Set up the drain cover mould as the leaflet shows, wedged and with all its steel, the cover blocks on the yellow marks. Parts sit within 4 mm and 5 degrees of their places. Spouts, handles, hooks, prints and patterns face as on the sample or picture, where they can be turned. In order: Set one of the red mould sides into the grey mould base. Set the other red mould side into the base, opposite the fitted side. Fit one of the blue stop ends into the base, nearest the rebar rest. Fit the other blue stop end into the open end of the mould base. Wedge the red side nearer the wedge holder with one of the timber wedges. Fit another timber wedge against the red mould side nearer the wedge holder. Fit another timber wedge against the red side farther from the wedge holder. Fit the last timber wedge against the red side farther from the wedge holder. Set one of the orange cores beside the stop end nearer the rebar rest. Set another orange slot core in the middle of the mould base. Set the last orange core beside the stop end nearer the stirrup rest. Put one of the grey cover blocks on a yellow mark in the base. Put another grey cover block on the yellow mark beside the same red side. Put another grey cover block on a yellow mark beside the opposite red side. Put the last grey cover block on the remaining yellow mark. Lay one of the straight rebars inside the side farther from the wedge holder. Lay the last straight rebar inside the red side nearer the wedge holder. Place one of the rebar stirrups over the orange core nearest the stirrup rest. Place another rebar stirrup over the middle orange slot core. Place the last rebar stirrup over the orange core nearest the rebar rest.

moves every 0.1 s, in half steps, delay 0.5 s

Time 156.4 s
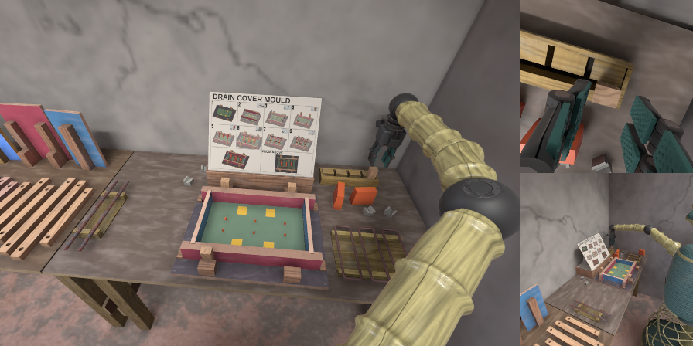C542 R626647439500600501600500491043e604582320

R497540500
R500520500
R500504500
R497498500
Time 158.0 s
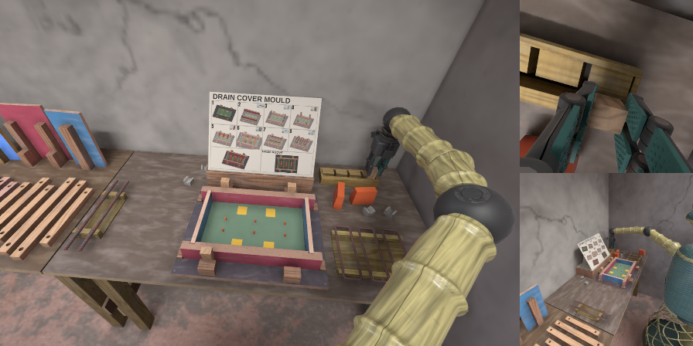C542 R626659440500600501600500491030e605588321

R464416462499484498500
R448436441500466500500
R436456428498448501500
R432476426498436501500e546494428
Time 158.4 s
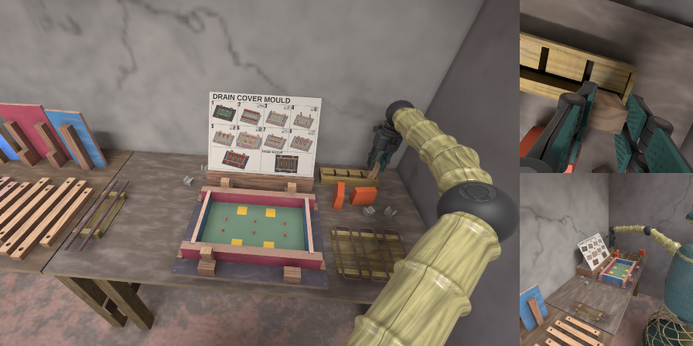C542 R626648439500600502600500491030e605583320

R434488429498430501500e542506436
R434496429498428501500e538512441
R433500428498428501500e533512445
R432500426498428501500e530514447
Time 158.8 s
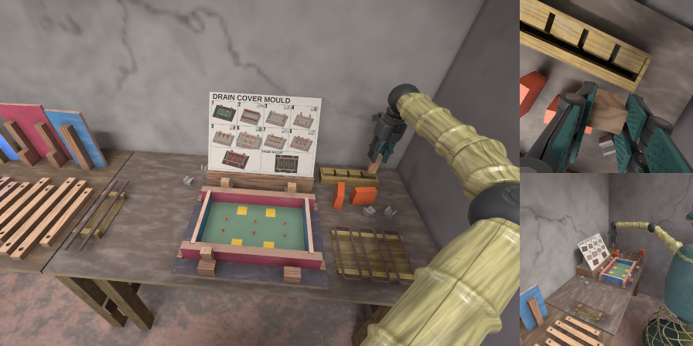C542 R614634426501600502598498521030e612575307

R430500427498426501500e528518451
R430500427497428500500e525518456
R432502426497428500500e521518459
R432502426498426501500e520520460
